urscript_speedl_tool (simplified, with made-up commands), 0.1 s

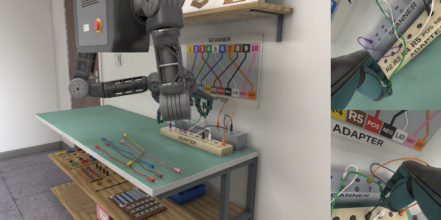R 187 282 1298, 9 98 16, 98 -11 17, 0, tips 15 36 124, 16 58 126, 7 45 66, -10 42 58. L -24 335 1375, -32 94 14, -73 -15 -66, 0, tips 15 -37 124, 16 -58 126, 6 -44 67, -10 -41 59. Base. Camera 444, 0 20 98, 100 0 0

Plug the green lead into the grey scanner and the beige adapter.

right: speedl(in_tool([0.136, 0.016, 0.023, -0.01, 0.34, 0.35]), a=5)
right: rq_move(255)
right: set_thumb([0.000, 0.000, 0.000])
right: set_index([0.000, 0.000, 0.000])
right: set_middle([0.000, 0.000, 0.000])
right: set_ring([0.000, 0.000, 0.000])
left: speedl(in_tool([-0.044, -0.100, -0.087, 0.05, 0.89, 0.50]), a=5)
left: rq_move(255)
left: set_thumb([0.000, -0.010, 0.000])
left: set_index([0.000, 0.000, 0.000])
left: set_middle([0.000, -0.001, -0.009])
left: set_ring([0.000, -0.006, -0.015])
set_base([0.000, 0.000, 0.00])
